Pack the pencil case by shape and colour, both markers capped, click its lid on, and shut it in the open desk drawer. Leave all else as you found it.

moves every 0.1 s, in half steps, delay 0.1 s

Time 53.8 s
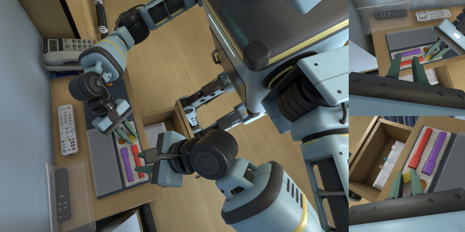C562 R487642301553576462441500419018e480606397 L495614277436577507511500599025e589573222

hold
hold
R500498500
R502492501
hold
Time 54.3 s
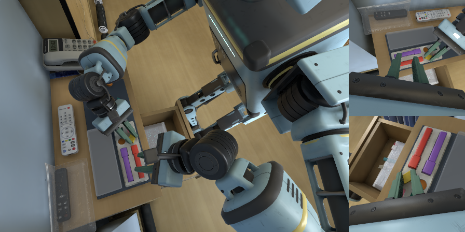C562 R487642301553576462441500419018e480607396 L495614277436577507511500599025e589573222

hold
R500504500
R500506500
R500506500
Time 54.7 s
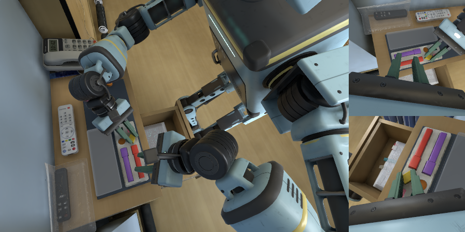C562 R487641301553576462441500419018e480606397 L495614277436577507511500599025e589573222

R500506500
hold
hold
R498496499
R497490501
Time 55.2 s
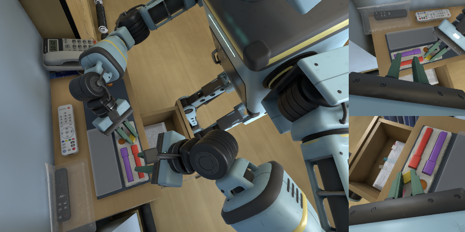C562 R487642301553576462441500419018e480607397 L495614277436577507511500599025e589573222

R498486499
R500488500
R500492500
hold
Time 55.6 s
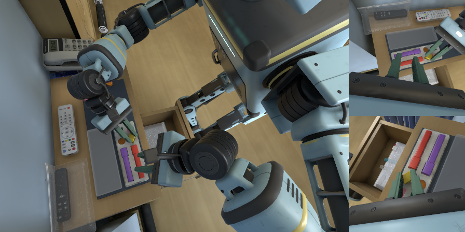C562 R487639301553576462441500419018e479606397 L495614277436577507511500599025e589573222

hold
hold
R500504500
R500506500
R500508500
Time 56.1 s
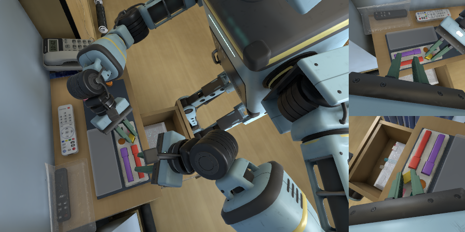C562 R487640301553576462441500419018e479606397 L495614277436577507511500599025e589573222

R500508500
R500508500
R500508500
R500508500
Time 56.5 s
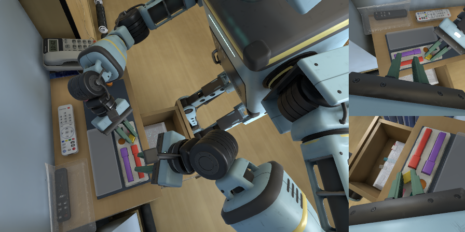C562 R487641301553576462441500419018e480606397 L495614277436577507511500599025e589573222

R500510500
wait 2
R503504499
R505498498
hold
R503500499
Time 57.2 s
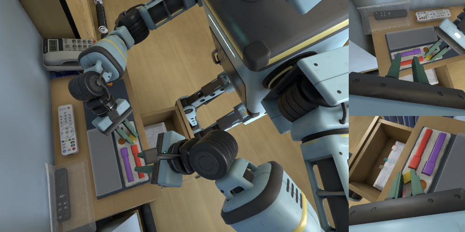C562 R488641301553576462441500419018e480606396 L495614277436577507511500599025e589573222

R500504500
R499506502
R499508502
R499510502
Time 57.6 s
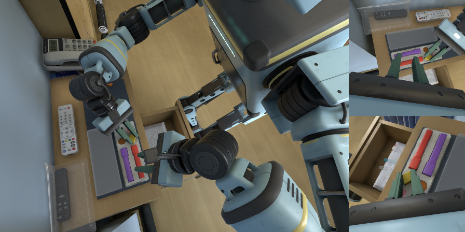C562 R488641301553576461441500419018e480606397 L495614277436577507511500599025e589573222

hold
hold
R491500505502510501500
R480490512502522501500
R469486520500538500500
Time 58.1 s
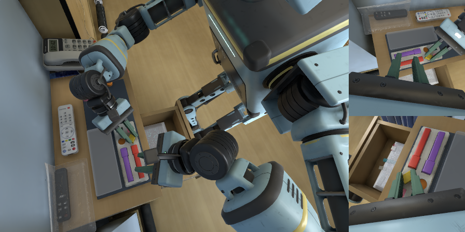C562 R487641302551576459437500422018e480607398 L495614277436577507511500599025e589573222

R462490526500550500500
R456496530498554499500
R454496529498556499500
R454498529500556500500
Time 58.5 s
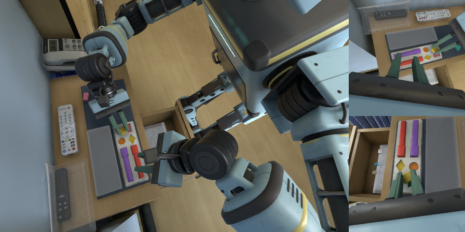C562 R477639308532576443413500451018e477609412 L495614277436577507511500599025e589573222

R454498529500556500500
R453498531499554497500
R453498533499554497500
R455498534500556500500
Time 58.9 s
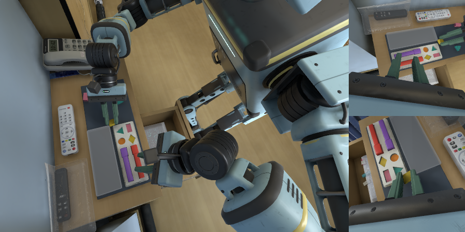C562 R467639314506576435400500491018e477611424 L495614277436577507511500599025e589573222

R455498534500556500500
R454498536500556500500
R454500536501556498500
R454502536501556498500
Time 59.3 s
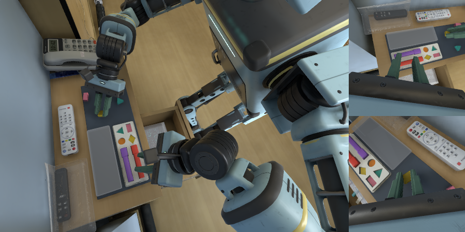C562 R457638322478576438406500533018e479614431 L495614277436577507511500599025e589573222

R456504536500554500500
R468514526500540500500
R482522514500524500500
R493518508
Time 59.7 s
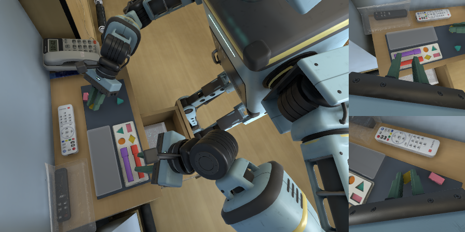C562 R449640329459576449423500563018e481617431 L495614277436577507511500599025e589573222

hold
R500500500500500500500
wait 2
R500504500
R500510500
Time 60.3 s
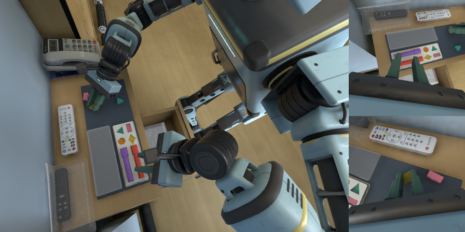C562 R448642329457576451424500565018e482618431 L495614277436577507511500599025e589573222

R500512500
R500512500
R500512500
R500500500
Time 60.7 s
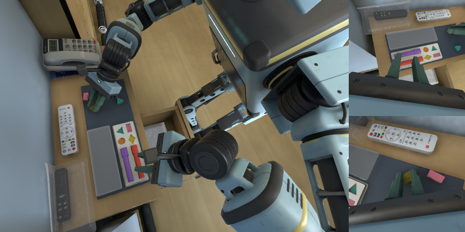C562 R448644329457576450424500565018e482619432 L495614277436577507511500599025e589573222

hold
hold
hold
hold
hold
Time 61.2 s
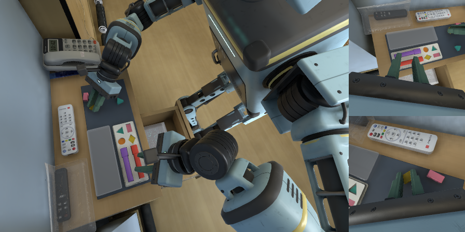C562 R448644329457576451424500565018e482619431 L495614277436577507511500599025e589573222

R500500500500500500510
hold
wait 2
R500498500
R500486500
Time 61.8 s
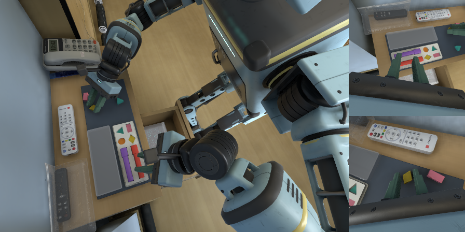C562 R448644329457576451424500565028e482619431 L495614277436577507511500599025e589573222

R502472501
R508462507
R512460513
R508470512
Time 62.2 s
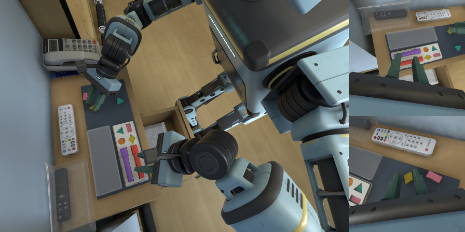C562 R449638330457576450424500565028e481617431 L495614277436577507511500599025e589573222

R503484503
R500494500
hold
hold
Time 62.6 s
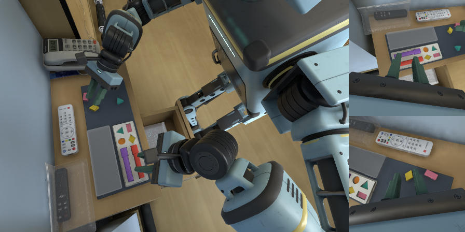C562 R450634331458576450424500565028e480616432 L495614277436577507511500599025e589573222

R500498500502500501503
hold
hold
hold
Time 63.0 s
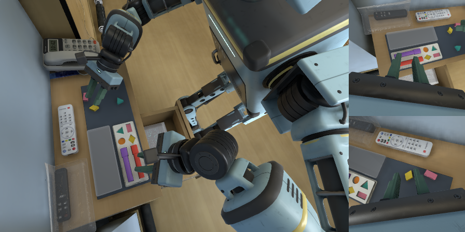C562 R450634331457576451424500565031e480616432 L495614277436577507511500599025e589573222

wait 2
R496522494
R491544490
R491544490
R494532493
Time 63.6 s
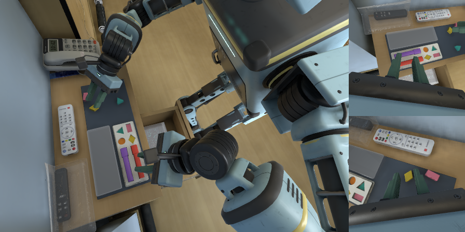C562 R449638330457576451424499565031e481617431 L495614277436577507511500599025e589573222

R496520494
R497512497499500497500
hold
R500502500500500500500
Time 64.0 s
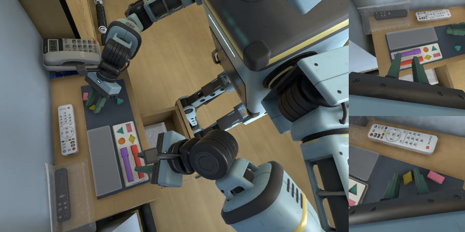C562 R448643329458576451424500565031e482619431 L495614277436577507511500599025e589573222

hold
R502500501
R500500500500500500483
R500500500
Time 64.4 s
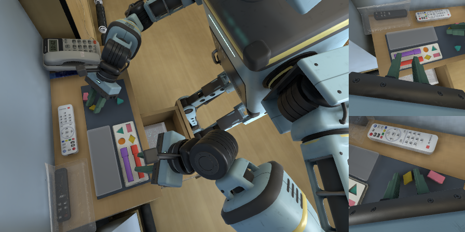C562 R448644329458576451424500565031e482619431 L495614277436577507511500599025e589573222

hold
hold
R500496500
R503476497500496500500
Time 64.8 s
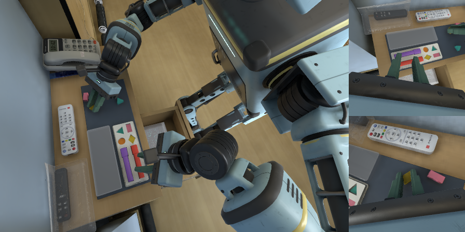C562 R448644329458576451424500565018e482619431 L495614277436577507511500599025e589573222

R509456493500488500500
R525462480500470500500
R539478466500452500500
R546490460500444500500
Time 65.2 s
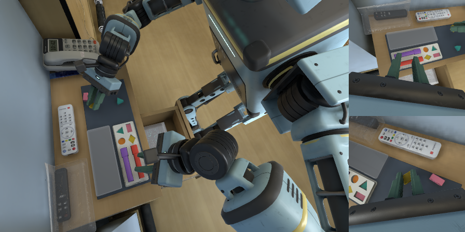C562 R451637327464576446417500556018e480616430 L495614277436577507511500599025e589573222

R548494461500442500500
R548496461500442500500
R547498463500442500500
R548498465500442500500
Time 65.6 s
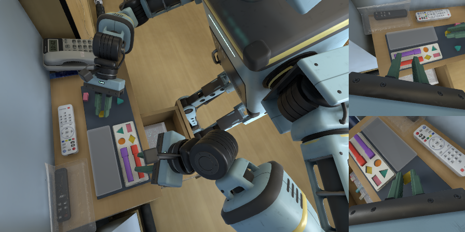C562 R461635318490576436401500516018e477612428 L495614277436577507511500599025e589573222

R550498466500442500500
R547498467500442500500
R547498467500442500500
R547498469499442502500
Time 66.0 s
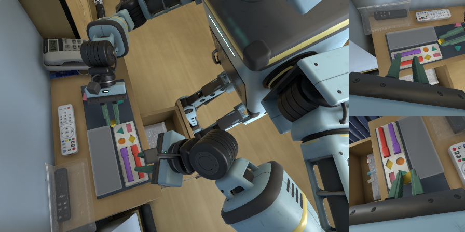C562 R472635310519576438404501472018e476609419 L495614277436577507511500599025e589573222

R547500469499442502500
R544500470500442500500
R543506472500444500500
R531518480500460500500
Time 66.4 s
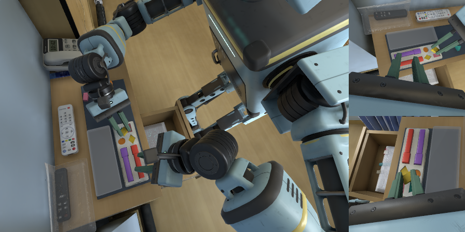C562 R482635303544576452426501433018e477605404 L495614277436577507511500599025e589573222

R516530491500480500500
R505522498499492502500
hold
R500500500500500500500
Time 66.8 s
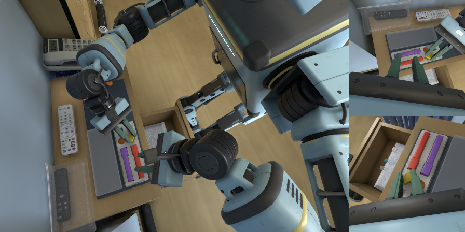C562 R487639301553576462441500419018e479605396 L495614277436577507511500599025e589573222

hold
hold
R501504503
R503508503500498500500
R502510501
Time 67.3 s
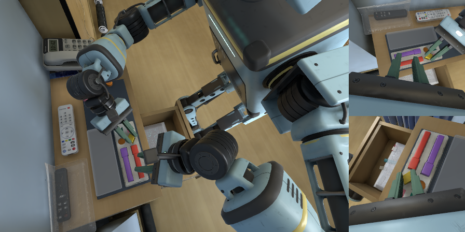C562 R487640301553576462441500419018e479605396 L495614277436577507511500599025e589573222

R500508500
R500508500
R500508500
R500506500
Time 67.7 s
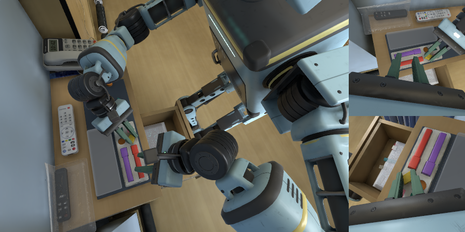C562 R487641301553576462442500419018e480606396 L495614277436577507511500599025e589573222

R500504500
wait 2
R500496500
R500492500
hold
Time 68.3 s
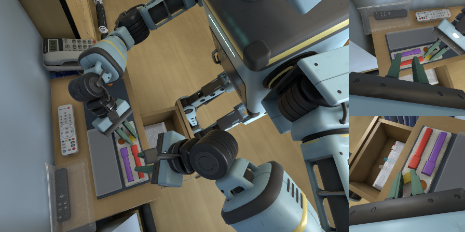C562 R487642301553576462442501419018e480606396 L495614277436577507511500599025e589573222

hold
R500504500
R500506500
R500506500
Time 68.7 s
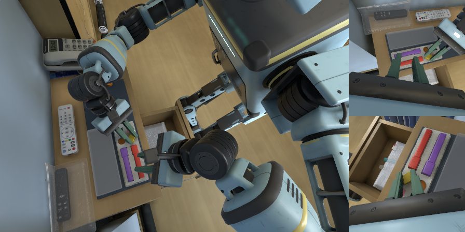C562 R487641301553576462442500419018e480606396 L495614277436577507511500599025e589573222

R500506500
hold
hold
R500496500
R500492500
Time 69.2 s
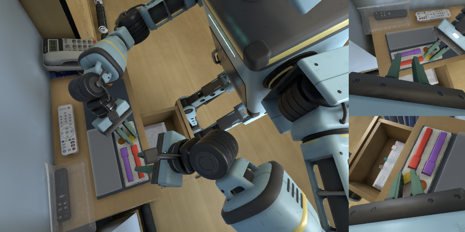C562 R487642301553576462442500419018e480606396 L495614277436577507511500599025e589573222

hold
hold
R500504500
R500506500
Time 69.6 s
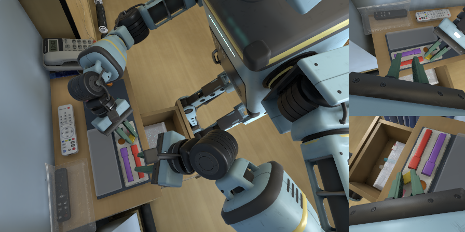C562 R487641301553576462442500419018e480606396 L495614277436577507511500599025e589573222

R500506500
R500506500
hold
hold
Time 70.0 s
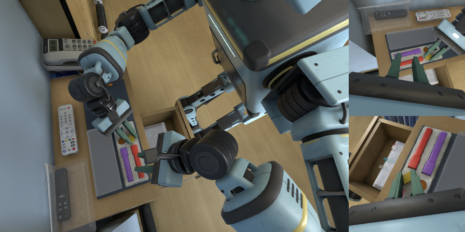C562 R487642301553576462442500419018e480606396 L495614277436577507511500599025e589573222

R500496500
R500488500
R500484500
R500488500
R500494500
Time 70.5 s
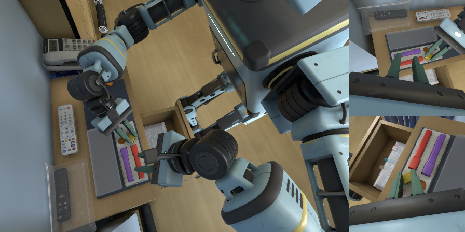C562 R487640301553576462442500419018e479605396 L495614277436577507511500599025e589573222

hold
hold
R500504500
R500508500
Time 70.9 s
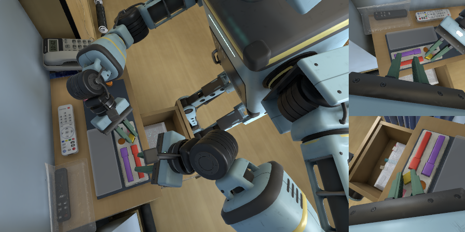C562 R487639301553576462442500419018e479605396 L495614277436577507511500599025e589573222

R500508500
R500508500
R502508501
R502508501
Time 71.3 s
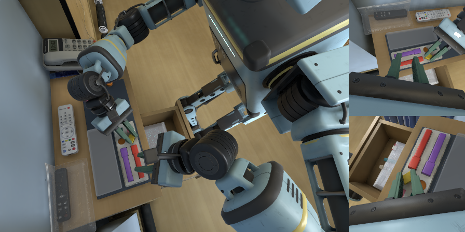C562 R487641301553576462442500419018e480606396 L495614277436577507511500599025e589573222

R500506500
R498506499
hold
hold
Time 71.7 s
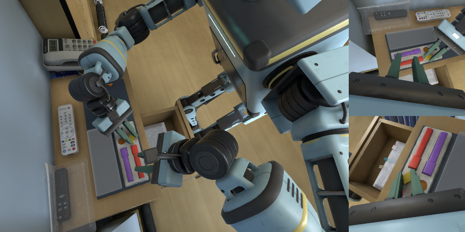C562 R487642301554576462442501419018e480606396 L495614277436577507511500599025e589573222

R500498500
R500492500
hold
hold
R500504500
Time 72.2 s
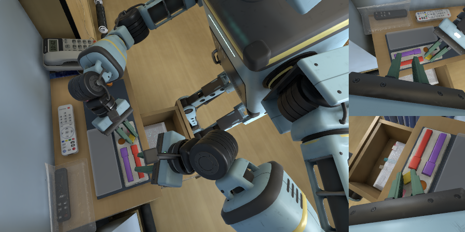C562 R487641301553576462442500419018e480606396 L495614277436577507511500599025e589573222

R500506500
R500506500
R500506500
hold
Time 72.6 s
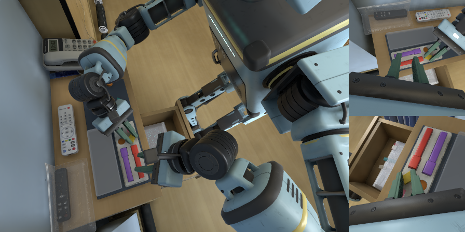C562 R487642301553576462442500419018e480606396 L495614277436577507511500599025e589573222

hold
R492492503500510500500
R483482511500522500500
R469484518500538500500
R460492525500550500500
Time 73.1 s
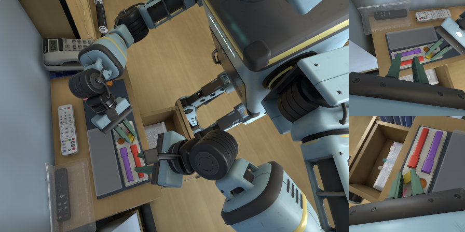C562 R486640302550576458435500424018e479606400 L495614277436577507511500599025e589573222

R457496528500554500500
R456498530498556499500
R454498529498556499500
R453498531501554498500
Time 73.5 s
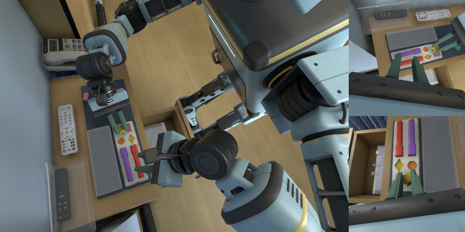C562 R476639308529576442410500455018e476609415 L495614277436577507511500599025e589573222

R453496531501554498500
R455498532500556500500
R455498532500556500500
R455498534500556500500
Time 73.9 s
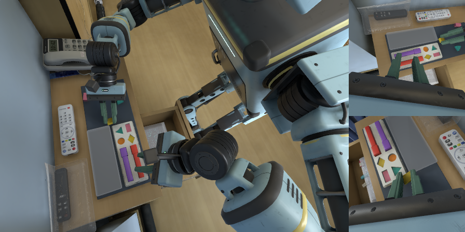C562 R466639315503576435400500496018e477611426 L495614277436577507511500599025e589573222

R452500535501556498500
R454500536501556498500
R453500537500556500500
R456504534500552500500
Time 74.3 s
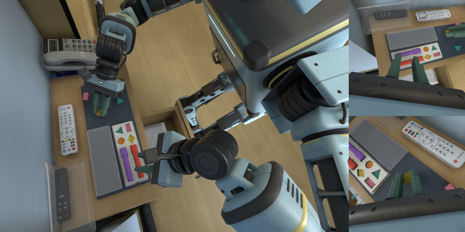C562 R455638323476576440408500538018e478613431 L495614277436577507511500599025e589573222

R468514526500538500500
R483522515500524500500
R493518506
R497506501
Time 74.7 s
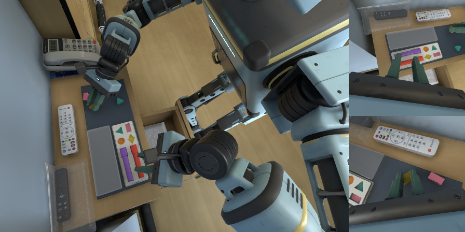C562 R448641329459576450423500564018e481617431 L495614277436577507511500599025e589573222

hold
R500500500500500500500
hold
R502506501
R502510501
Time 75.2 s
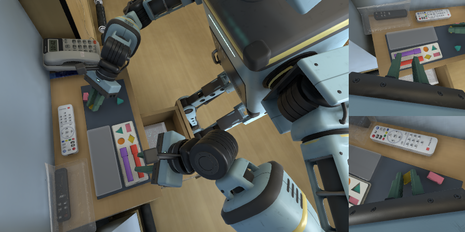C562 R448642329458576450424500565018e481617431 L495614277436577507511500599025e589573222

R500512500
R498510499
R500510500
R500500500
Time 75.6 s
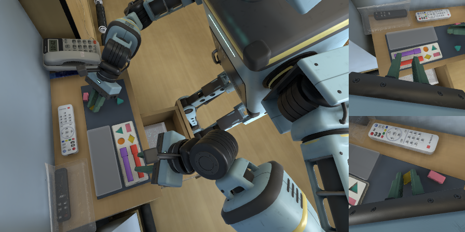C562 R448644329458576450424500564018e482618432 L495614277436577507511500599025e589573222

hold
hold
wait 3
R500500500500500500510
hold
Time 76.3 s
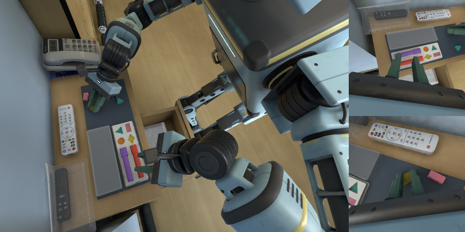C562 R448644329458576450424500565018e482618432 L495614277436577507511500599025e589573222

hold
hold
R500496500
R500482500
R501468503
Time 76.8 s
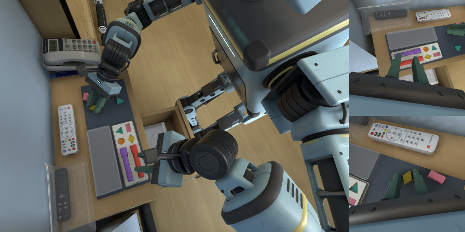C562 R448644329458576450424500565028e482618432 L495614277436577507511500599025e589573222

R509460510
R511462515
R507474509
R504486501
